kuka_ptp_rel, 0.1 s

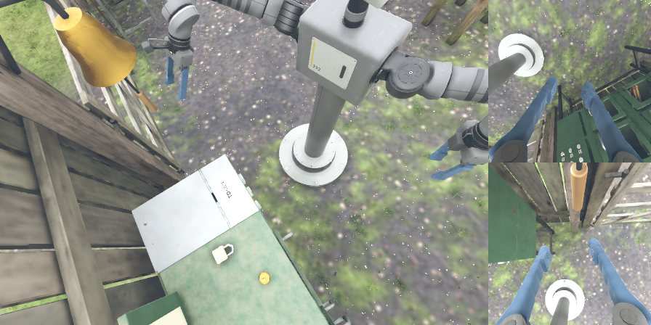R joints 132 57 -100 105 -125 114 -162, 553 -333 1264, 49 -11 -87, -18 -98 2, 70. L joints 66 114 -27 130 -113 139 97, 230 468 1194, 11 4 -99, 84 54 11, 46. Camera 702 278 1942, -14 -32 -94, -67 72 -15

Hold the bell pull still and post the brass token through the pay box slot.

R: PTP_REL {A1 -1.18, A2 1.19, A3 0.06, A4 1.20, A5 -2.96, A6 -2.92, A7 2.85}
L: PTP_REL {A1 2.00, A2 2.78, A3 -6.82, A4 0.26, A5 0.20, A6 -6.91, A7 -9.96}
